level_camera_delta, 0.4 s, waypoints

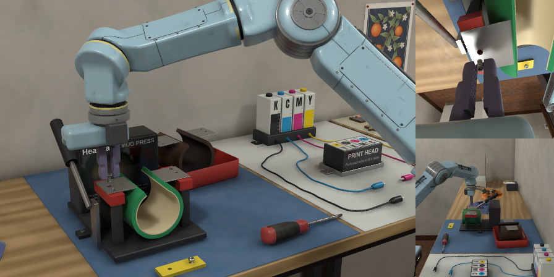R -164 354 913, 0 100 0, 87 0 49, 10. Camera 497, 0 31 95, 100 0 0

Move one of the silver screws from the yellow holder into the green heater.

R497504504500478500491
